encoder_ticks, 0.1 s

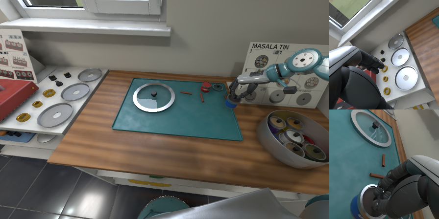R joints 121 84 -119 99 114 -48 -40, 489 -414 117, 4 1 -100, 73 69 4, 6, tips 16 36 124, 24 57 125, 7 58 125. L joints 35 105 18 112 106 -89 26, 386 416 399, 0 0 -100, -100 0 0, 96, tips 15 12 123, 21 -106 124, 4 -106 125. Torso joints 245. Base. Head -11 50. Camera 168 -15 494, 62 -13 -77, -20 -98 0
3423,3004,697,3171,3348,1499,1590,6,16,36,124,24,57,125,7,58,125,2441,3246,2254,3326,3249,1040,2346,96,15,12,123,21,-106,124,4,-106,125,245,0,0,2048,1918,2622

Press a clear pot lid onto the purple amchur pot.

3439,3008,717,3175,3341,1465,1609,0,16,48,120,23,51,124,6,51,123,2442,3245,2254,3326,3249,1039,2346,96,15,12,123,21,-106,124,4,-106,125,245,0,0,2048,1918,2622
